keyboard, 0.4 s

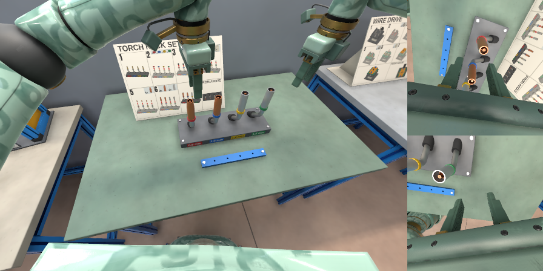R 297 257 397, -1 100 1, 83 0 55, 43. L -23 245 339, 0 100 1, -28 -1 96, 43. Base. Camera 507, 0 81 59, 100 0 0

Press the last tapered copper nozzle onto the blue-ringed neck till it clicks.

R> d48 f15 s5 e9 L> a83 f25 s35 e5
